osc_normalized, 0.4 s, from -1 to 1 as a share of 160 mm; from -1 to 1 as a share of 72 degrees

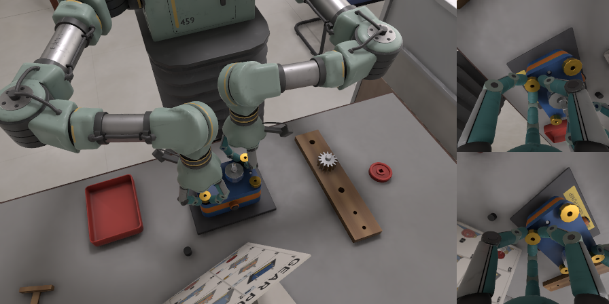R 483 -126 92, 0 0 -100, -35 94 0, 21, tips 0 -18 145, 16 9 145, -16 8 145. L 416 -7 93, 0 0 -100, 100 3 0, 20, tips 0 18 145, 17 -9 146, -15 -8 145. Base. Camera 864 -162 763, -57 15 -80, 31 95 -5

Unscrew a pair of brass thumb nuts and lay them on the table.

[0.003, 0.003, 0.000, 0.000, 0.000, 0.312, 0.72, 0.000, -0.049, 0.019, 0.075, 0.036, 0.030, -0.062, 0.038, 0.027, -0.005, 0.002, 0.001, 0.000, 0.002, 0.309, 0.90, 0.000, 0.079, 0.037, 0.120, -0.070, 0.066, -0.111, -0.066, 0.063, 0.000, 0.000, 0.000]
